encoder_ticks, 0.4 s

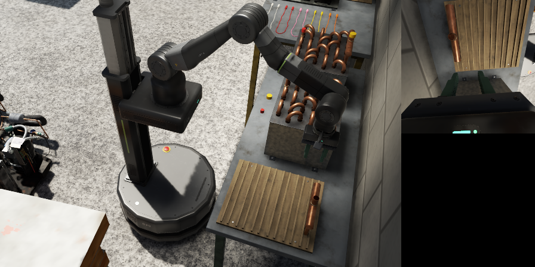R joints 12 57 50 0 73 -102, 694 -206 237, 0 1 -100, -100 1 0, 44. Torso joints 492. Base. Camera 601 -1128 1254, -23 64 -73, 94 33 0
2190,2698,2621,2052,2875,885,44,492,0,0,2048

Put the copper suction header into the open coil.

2252,2834,2428,2050,2928,824,44,492,0,0,2048
